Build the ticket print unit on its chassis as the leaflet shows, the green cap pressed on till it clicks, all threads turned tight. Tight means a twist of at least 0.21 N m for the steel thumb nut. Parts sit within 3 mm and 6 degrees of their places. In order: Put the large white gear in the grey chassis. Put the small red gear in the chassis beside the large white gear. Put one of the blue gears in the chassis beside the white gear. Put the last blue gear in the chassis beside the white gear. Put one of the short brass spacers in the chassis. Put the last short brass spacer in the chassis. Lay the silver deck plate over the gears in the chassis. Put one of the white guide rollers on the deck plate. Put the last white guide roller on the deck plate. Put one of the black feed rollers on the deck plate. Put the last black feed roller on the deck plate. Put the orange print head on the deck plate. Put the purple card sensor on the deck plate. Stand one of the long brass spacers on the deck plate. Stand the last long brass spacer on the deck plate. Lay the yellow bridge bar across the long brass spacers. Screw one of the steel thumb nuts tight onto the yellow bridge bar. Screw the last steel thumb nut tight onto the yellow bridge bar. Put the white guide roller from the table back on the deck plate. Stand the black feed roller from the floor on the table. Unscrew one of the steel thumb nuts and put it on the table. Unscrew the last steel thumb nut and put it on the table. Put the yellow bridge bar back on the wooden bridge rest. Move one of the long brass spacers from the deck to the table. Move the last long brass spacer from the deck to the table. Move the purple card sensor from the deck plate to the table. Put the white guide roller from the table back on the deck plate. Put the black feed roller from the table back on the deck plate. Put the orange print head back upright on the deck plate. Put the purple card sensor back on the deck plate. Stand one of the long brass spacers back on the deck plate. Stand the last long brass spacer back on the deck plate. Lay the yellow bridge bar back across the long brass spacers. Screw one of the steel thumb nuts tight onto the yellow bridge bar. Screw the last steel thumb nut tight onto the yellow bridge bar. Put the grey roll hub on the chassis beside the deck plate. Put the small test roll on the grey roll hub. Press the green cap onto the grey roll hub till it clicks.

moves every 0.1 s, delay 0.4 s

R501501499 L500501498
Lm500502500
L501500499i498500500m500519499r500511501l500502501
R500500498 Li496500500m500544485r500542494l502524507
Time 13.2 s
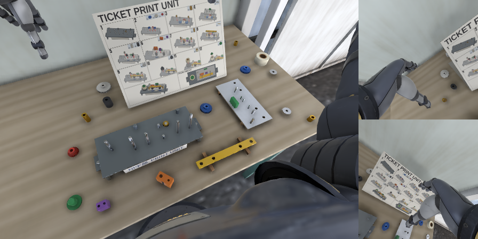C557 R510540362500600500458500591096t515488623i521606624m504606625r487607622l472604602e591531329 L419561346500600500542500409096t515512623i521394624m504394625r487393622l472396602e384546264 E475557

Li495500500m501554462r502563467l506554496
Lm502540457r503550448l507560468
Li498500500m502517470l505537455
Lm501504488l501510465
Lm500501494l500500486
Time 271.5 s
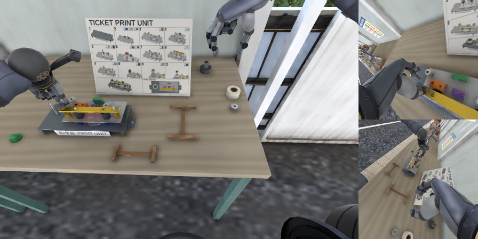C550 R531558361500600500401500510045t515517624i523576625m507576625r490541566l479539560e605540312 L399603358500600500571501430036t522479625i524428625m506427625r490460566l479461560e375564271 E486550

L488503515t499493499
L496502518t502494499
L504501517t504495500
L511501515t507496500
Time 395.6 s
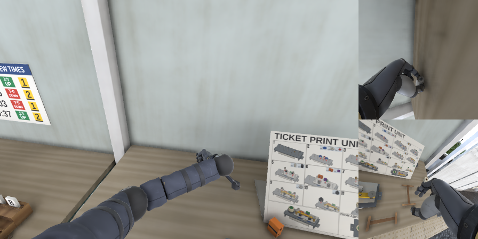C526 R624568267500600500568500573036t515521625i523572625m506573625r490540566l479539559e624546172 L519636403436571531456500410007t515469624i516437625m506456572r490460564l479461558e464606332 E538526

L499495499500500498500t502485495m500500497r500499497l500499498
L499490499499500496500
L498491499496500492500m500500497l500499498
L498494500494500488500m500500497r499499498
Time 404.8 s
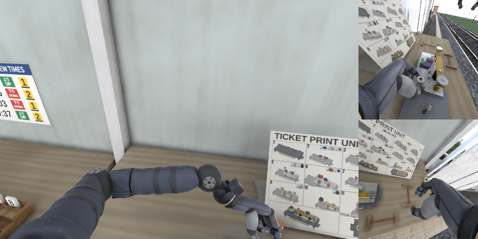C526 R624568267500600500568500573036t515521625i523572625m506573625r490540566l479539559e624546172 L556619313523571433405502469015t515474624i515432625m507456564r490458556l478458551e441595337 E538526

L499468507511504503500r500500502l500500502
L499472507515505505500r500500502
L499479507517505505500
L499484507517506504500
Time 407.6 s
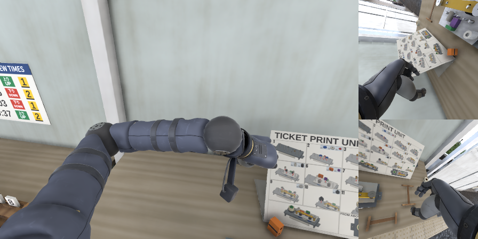C526 R624568267500600500568500573036t515521625i523572625m506573625r490540566l479539559e624545172 L551582349512573567402499518026t515481624i515425625m507456574r491460566l479460559e448562346 E538526

hold
hold
E497501
E481511
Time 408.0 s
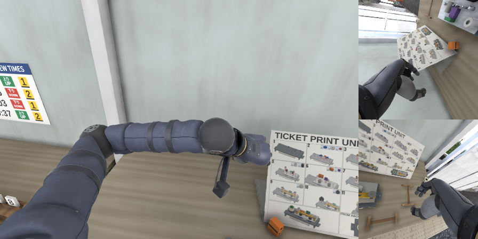C526 R624568267500600500568500573036t515521625i523572625m506573625r490540566l479539559e624545172 L550583353513571569402499519026t515481624i515425625m507456574r491460566l479460559e445564346 E538526

E451530
L500500499 E418552
E393568
E385573
E397565
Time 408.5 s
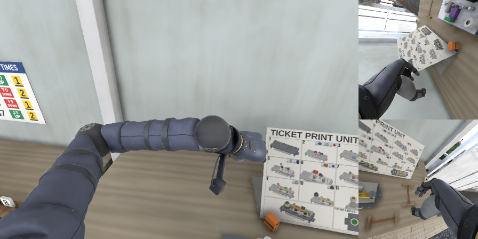C527 R622567271500600500565500576036t515521625i523572625m506573625r490540566l479539559e626545177 L545583355511571570401499515026t515481624i515425625m507456574r491460566l479460559e440563344 E536527

E427546
hold
hold
hold
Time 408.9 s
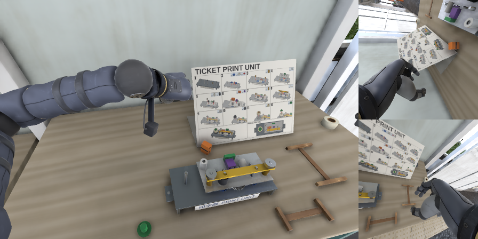C543 R593562321500600500527500596036t515521625i523572625m506573625r490540566l479539559e636539237 L488577364480571568404499473026t515481624i515425625m507456574r491460566l479460559e397557310 E511543

hold
hold
hold
hold
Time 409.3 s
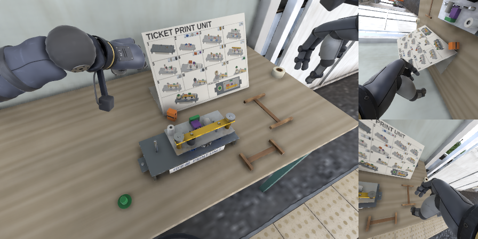C550 R574559338500600500509500600036t515521625i523572625m506573625r490540566l479539559e632537264 L463575361468571563411499455026t515481624i515425625m507456574r491460566l479460559e384555291 E500550

B500500497
B500500490
B500500480
R501501498 B500500470
R502501498 L502500498 B500500460
B500500452
L502500499 B500500444
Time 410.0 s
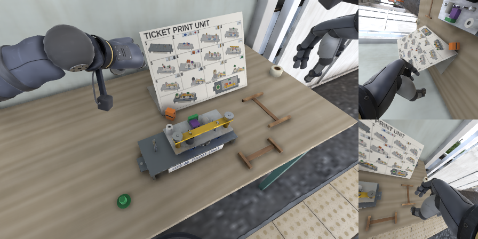C550 R573559339500600500508500600036t515521625i523572625m506573625r490540566l479539559e633537264 L463575361468571563411500454026t515481624i515425625m507456574r491460566l479460559e384555291 E500550

R501500498 B500500437
B500500431
B500500426
L501500498 B500500423
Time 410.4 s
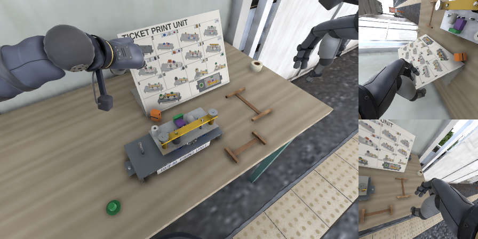C550 R574559339500600500508500600036t515521625i523572625m506573625r490540566l479539559e633537262 L463575361468571563411500454026t515481624i515425625m507456574r491460566l479460559e385555293 E500550

R502502499 B499500417
B500500417
B500500417
B500500418
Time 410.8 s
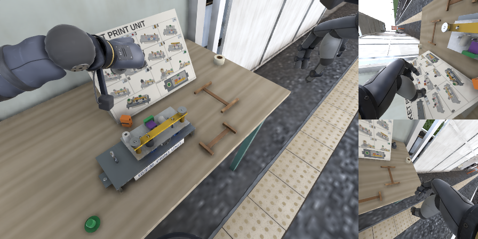C550 R574559339500600500508500600036t515521625i523572625m506573625r490540566l479539559e633537264 L463575361468571563411500454026t515481624i515425625m507456574r491460566l479460559e385555291 E500550

B500500420
B500500425
B500500430
B501500435
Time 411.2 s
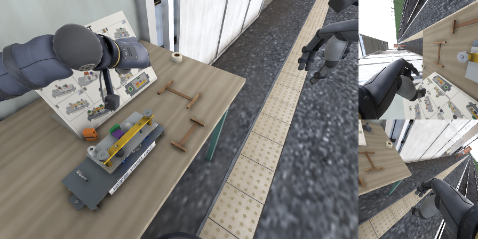C550 R578560338500600499508501600036t515521625i523572625m506573625r490540566l479539559e638539261 L467575361468571563411500454026t515481624i515425625m507456574r491460566l479460559e391555292 E500550

R504502500 B501500441
B500500449
R500504506 B500499457
L498504504 B500499466
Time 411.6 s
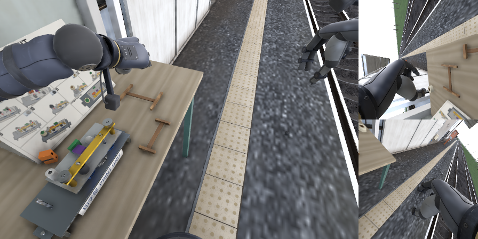C550 R578559339500600500508500600036t515521625i523572625m506573625r490540566l479539559e639539262 L467575362468571563411500454026t515481624i515424625m507456574r491460566l479460559e391555294 E500550

B500499476
B500499486
R501500499 L501499497
B503499498
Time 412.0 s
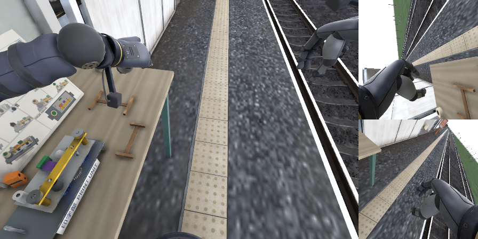C550 R578559341499600500508500600036t515521625i523572625m506573625r490540566l479539559e638539264 L467574364467571563411499454026t515481624i515424625m507456574r491460566l479460559e392555299 E500550

B508499496
R501502501 B514499493
B520499491
B525499490
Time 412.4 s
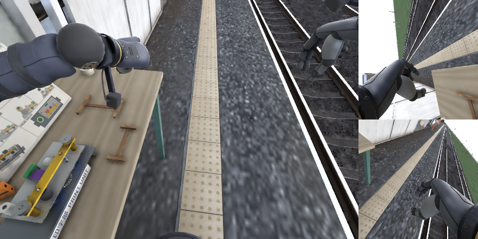C550 R578559341500600500508500600036t515521625i523572625m506573625r490540566l479539559e637539266 L467575364467571563411500454026t515481624i515424625m507456574r491460566l479460559e391555297 E500550

B530499488
B535499486
B540499482
B545499479
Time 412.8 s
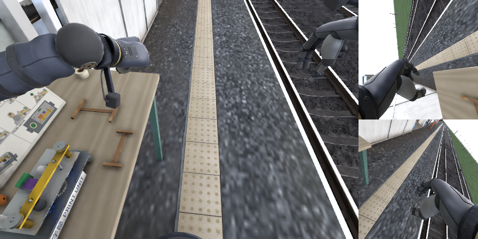C550 R577559341500600500508500600036t515521625i523572625m506573625r490540566l479539559e638539267 L467575364468571563411500454026t515481624i515424625m507456574r491460566l479460559e392555299 E500550

L503502502 B549499476
B553499474
R502502501 B556499472
B560499469
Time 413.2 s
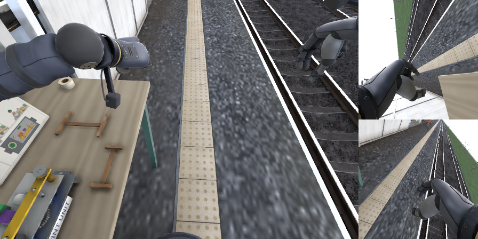C550 R577559341500600500508500600036t515521625i523572625m506573625r490540566l479539559e638539266 L467575364468571563411500454026t515481624i515424625m507456574r491460566l479460559e392555297 E500550

B563498467
B566498465
R503502501 B568498464
B571498463
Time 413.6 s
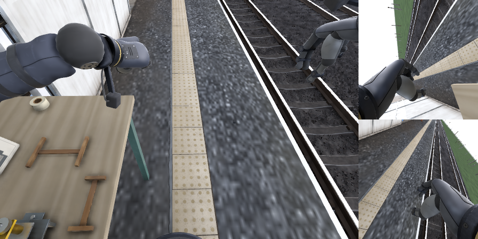C550 R577559341500600500508500600036t515521625i523572625m506573625r490540566l479539559e638539266 L467575364468571563411500454026t515481624i515424625m507456574r491460566l479460559e392555297 E500550

L502501500 B573497461
R502502500 B574497460
B574497460
B575497459
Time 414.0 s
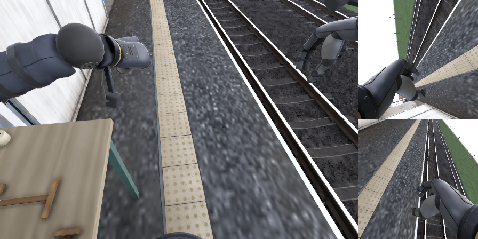C550 R578559341500600500508500600036t515521625i523572625m506573625r490540566l479539559e638539266 L467575364468571563411500454026t515481624i515424625m507456574r491460566l479460559e392555297 E500550

B575497459
B575497461
B575497462
B573497462
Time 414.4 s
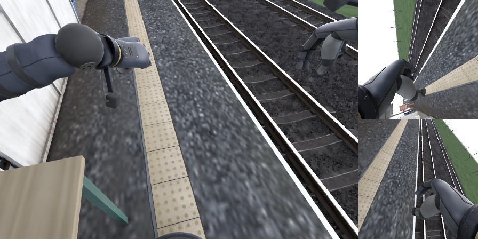C550 R577559341500600500508500600036t515521625i523572625m506573625r490540566l479539559e635539268 L466574364468570563411500455026t515481624i515424625m507456574r491460566l479460559e389556297 E500550

B571497462
B570497463
B568498466
B565498467
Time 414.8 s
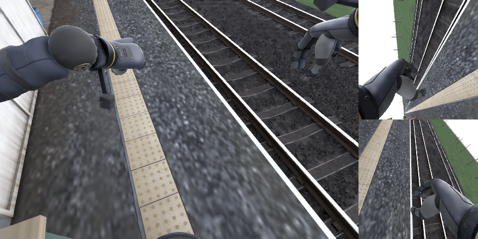C550 R573560341500600500508500600036t515521625i523572625m506573625r490540566l479539559e633538268 L463576364468571563411500454026t515481624i515424625m507456574r491460566l479460559e385556293 E500550

B562498468
B559498469
B556498472
B552499474
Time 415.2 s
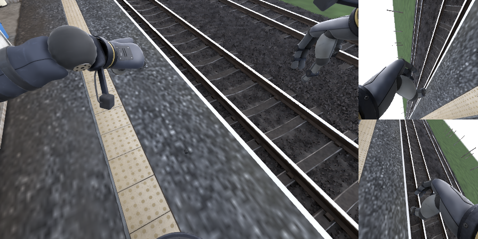C550 R573561341499600499508501600036t515521625i523572625m506573625r490540566l479539559e630537269 L462575363467571562411499455026t515481624i515424625m507456574r491460566l479460559e382556297 E500550

B548499476
B543499478
B538499480
B533499484
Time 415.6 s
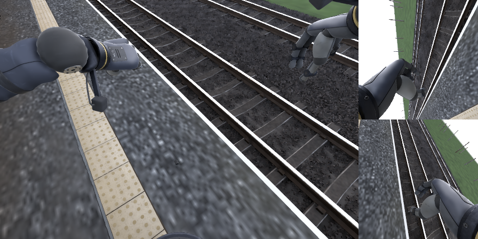C550 R570559339500600500508500600036t515521625i523572625m506573625r490540566l479539559e628536269 L459575361467571563411500454026t515481624i515424625m507456574r491460566l479460559e379556293 E500550

R495498497 B528499487
L498501499 B523500490
B518500493
B513500495
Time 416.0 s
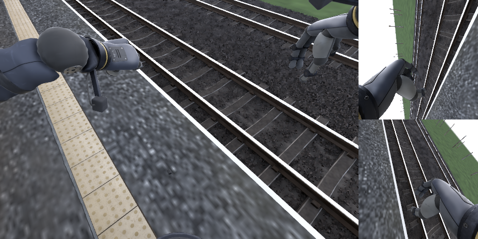C550 R570560338499600500508501600036t515521625i523572625m506573625r490540566l479539559e626536266 L458575361467571562411499454026t515481624i515424625m507456574r491460566l479460559e377556287 E500550

B507500496
hold
hold
hold
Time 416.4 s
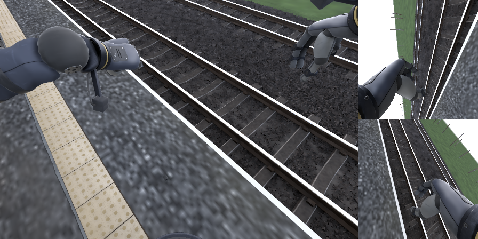C550 R571559339500600500508500600036t515521625i523572625m506573625r490540566l479539559e630536266 L460575361468571562411500454026t515481624i515424625m507456574r491460566l479460559e381556289 E500550

hold
hold
hold
hold
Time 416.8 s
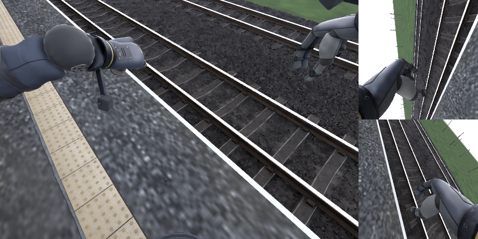C550 R573560339499600500508500600036t515521625i523572625m506573625r490540566l479539559e631537264 L462575361467571563411499455026t515481624i515424625m507456574r491460566l479460559e383555290 E500550

hold
hold
hold
hold
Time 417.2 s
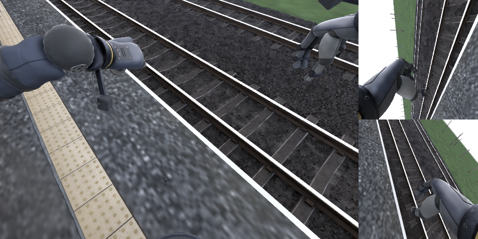C550 R573559339500600500508500600036t515521625i523572625m506573625r490540566l479539559e632537264 L462575361468571563411499454026t515481624i515424625m507456574r491460566l479460559e384555290 E500550

R501503498 L501503498
R500507498e498505505 L500506498e502507502
R499510499e498510506 L499510499e503511503
R500513499e497513506 L500513499e503515503
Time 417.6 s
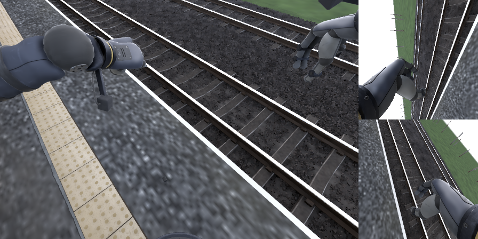C550 R573559339500600500508500600036t515521625i523572625m506573625r490540566l479539559e633537264 L462575361468571563411500454026t515481624i515424625m507456574r491460566l479460559e384555290 E500550

R500515499e498515505 L500515499e503517503
R500518499e498518505 L501518499e502520503
R500521499e498520505 L500521499e502522502
R500525498e498522505 L500525498e502524502
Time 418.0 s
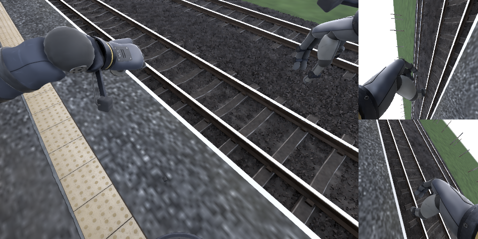C550 R573560339500600500508500600036t515521625i523572625m506573625r490540566l479539559e632537265 L462575361467571563411499454026t515481624i515424625m507456574r491460566l479460559e384556290 E500550

R500526498e499522504 L499526499e502524501
R500521499e498519505 L500522499e502521502
R500520499e498518505 L500520498e502521502
R500519499e498518505 L500519498e502520503
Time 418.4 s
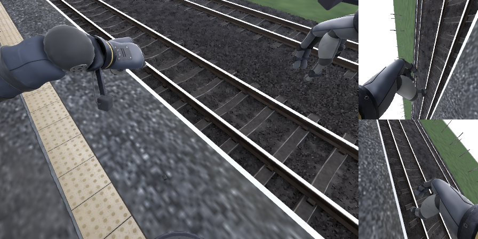C550 R573559339500600500508500600036t515521625i523572625m506573625r490540566l479539559e632537265 L462575361468571563411499454026t515481624i515424625m507456574r491460566l479460559e384555290 E500550

R500521499e498520505 L500521499e502522502
R500520499e498519505 L500520499e503521503
R500520498e498519505 L500520499e502521502
R500518498e498518505 L500518499e502519502
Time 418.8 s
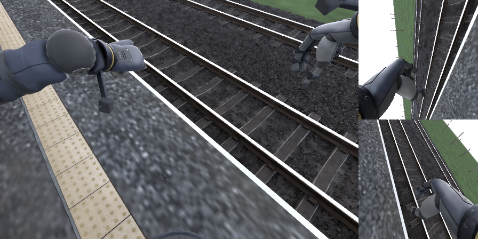C550 R573561339500600500508500600036t515521625i523572625m506573625r490540566l479539559e632538264 L462577361468571563411499454026t515481624i515424625m507456574r491460566l479460559e384556290 E500550

R500518498e498517505 L500518498e502519502
R500517499e498516505 L500517498e502518502
R500516499e498515505 L500516499e502518503
R500517499e498516505 L500517499e502518502
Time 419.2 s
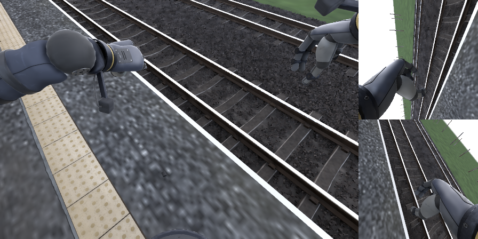C550 R573561339500600500508500600036t515521625i523572625m506573625r490540566l479539559e633538264 L462577361468571563411499454026t515481624i515424625m507456574r491460566l479460559e384556290 E500550

R500516499e498515505 L500516499e502517502
R500515499e498514505 L500515499e502517503
R500515498e498515505 L500515499e502517503
R499516498e498516505 L500516498e502517502
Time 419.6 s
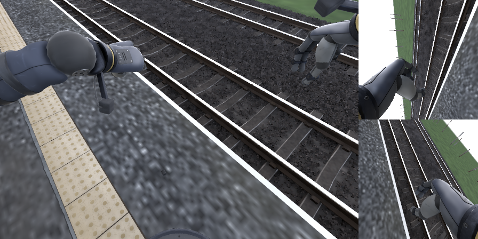C550 R573562339500600500508500600036t515521625i523572625m506573625r490540566l479539559e633538264 L462577361467571563411499454026t515481624i515424625m507456574r491460566l479460559e384557290 E500550

R499517499e498516505 L500517499e502517502
R500518499e498517504 L500519499e502519502
R500520499e498519504 L500520499e502521502
R500522499e498521504 L500522499e502523502
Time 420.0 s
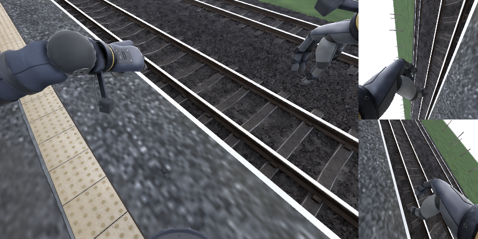C550 R573561339500600500508500600036t515521625i523572625m506573625r490540566l479539559e633539265 L462577361468571563411499454026t515481624i515424625m507456574r491460566l479460559e384558290 E500550

R500522499e498522505 L500521499e502523502
R500521499e498521505 L500521499e502522502
R500520499e498520505 L500520499e502521502
R500521499e498520504 L500522499e502522502
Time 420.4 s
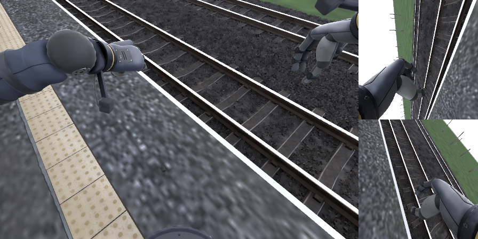C550 R573561339500600500508500600036t515521625i523572625m506573625r490540566l479539559e632538265 L462577361468571563411499454026t515481624i515424625m507456574r491460566l479460559e384556291 E500550

R500523499e498521504 L500523498e502524502
R500524499e498522504 L500523499e502525502
R499523498e498523505 L500523499e502524502
R499522498e498522505 L500523499e502523502
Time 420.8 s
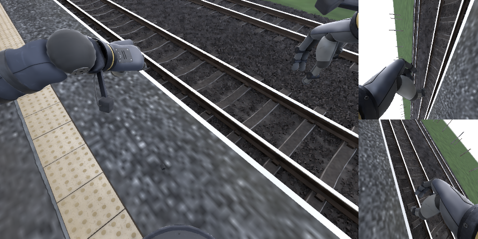C550 R573561339500600500508500600036t515521625i523572625m506573625r490540566l479539559e632538265 L462577362467571563411499454026t515481624i515424625m507456574r491460566l479460559e384556291 E500550

R500522499e498521504 L500522499e502523502
R500522499e498521504 L500521499e502523502
R500522499e498522504 L500522499e502524502
R500523499e498523505 L500523499e502524502
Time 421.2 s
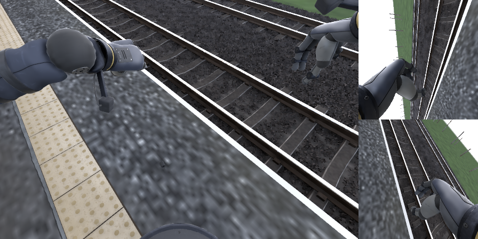C550 R573561339500600500508500600036t515521625i523572625m506573625r490540566l479539559e632538265 L462577362467571563411499454026t515481624i515424625m507456574r491460566l479460559e384556291 E500550

R500523499e498522504 L500523499e502523502
R500523499e498522504 L500522499e502523502
R500523499e498523504 L500523499e502525501
R500524499e499523504 L500524499e501526502
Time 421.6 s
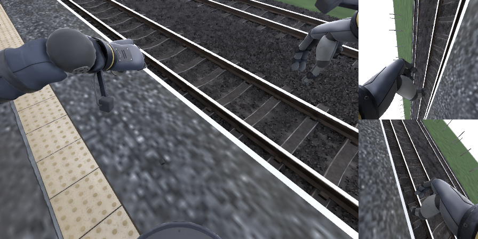C550 R573561339500600500508500600036t515521625i523572625m506573625r490540566l479539559e632537265 L462576362468571563411499454026t515481624i515424625m507456574r491460566l479460559e384556291 E500550

R500522499e499521504 L500523499e501524502
R500520499e498519504 L500520499e501520501
R500518499e498519504 L500517499e502519502
R500515499e497518505 L500515499e502519502
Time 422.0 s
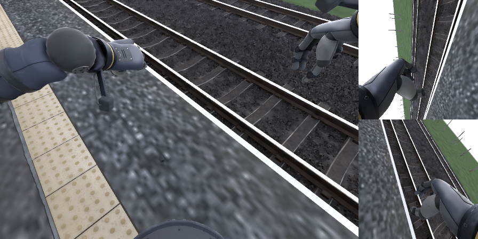C550 R573561339500600500508500600036t515521625i523572625m506573625r490540566l479539559e632537265 L462576362468571563411500454026t515481624i515424625m507456574r491460566l479460559e384556291 E500550

R500511499e498514505 L500511499e502515502
R499507499e498508504 L500507499e502509502
R499504499 L500505499
R500502499 L500503499
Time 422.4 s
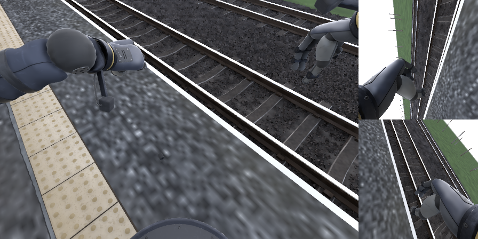C550 R573561339500600500508500600036t515521625i523572625m506573625r490540566l479539559e632537265 L462576362467571563411499454026t515481624i515424625m507456574r491460566l479460559e384556291 E500550

hold
hold
hold
R500502499
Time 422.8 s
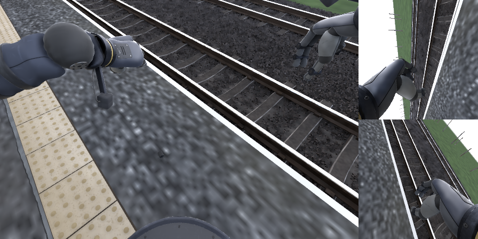C550 R573558339500600500508500600036t515521625i523572625m506573625r490540566l479539559e632536266 L462574362467571563411499454026t515481624i515424625m507456574r491460566l479460559e384555291 E500550

R500504499 L500504499
R500509499e499508504 L500509499e501510501
R500514499e499515504 L500514499e501516501
R500520499e499519504 L500519499e501521502
R500523499e499520503 L500523499e501522501
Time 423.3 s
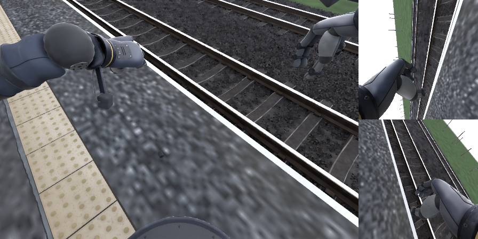C550 R573559339500600500508500600036t515521625i523572625m506573625r490540566l479539559e632536266 L462574362468571563411499454026t515481624i515424625m507456574r491460566l479460559e384555291 E500550

R500523499e499520503 L500524499e501522501
R500521499e499519503 L500522499e501521501
R499519499e498517503 L500518499e501519501
R499521499e498520503 L500520499e501521501
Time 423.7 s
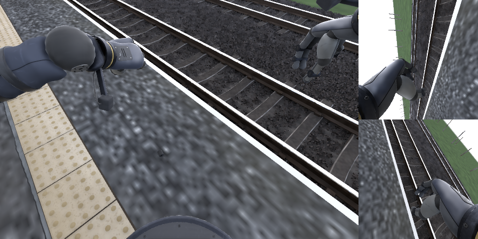C550 R573560339500600500508500600036t515521625i523572625m506573625r490540566l479539559e632538266 L462576362468571563411499454026t515481624i515424625m507456574r491460566l479460559e384556291 E500550

R500522499e498522504 L499522500e501524501
R500522499e499522504 L500523500e501524501
R500518499e499518503 L500519499e501519501
R500518499e498517503 L500518499e501518502
